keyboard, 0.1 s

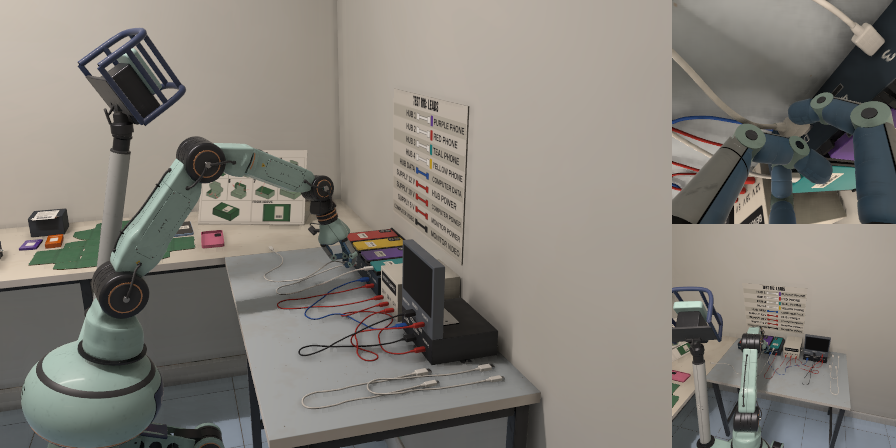R 13 656 1679, 30 95 4, 92 -30 25, 22, tips 0 28 101, 14 5 136, -13 4 134. Base. Camera 710, -1 30 95, 100 2 0

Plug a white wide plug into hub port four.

> a1 f9 w9 k1 l3 x15
